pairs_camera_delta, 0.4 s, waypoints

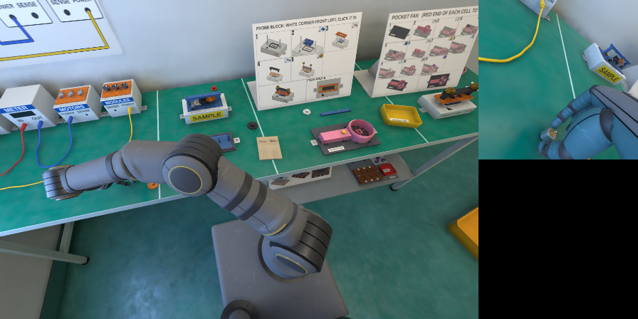R -347 63 648, 0 53 85, 38 -78 49, 11, tips 13 23 104, 13 56 105, 5 37 63. Base. Camera 600, 0 -54 -84

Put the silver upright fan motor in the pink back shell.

position x=+0 y=+0 z=+0 grip=-11 thumb thumb_x=+0 thumb_y=+8 thumb_z=+0 index index_x=+0 index_y=-7 index_z=+0 middle middle_x=+0 middle_y=+0 middle_z=+1 | base forward=+0 left=+1 turn_left=+0.0
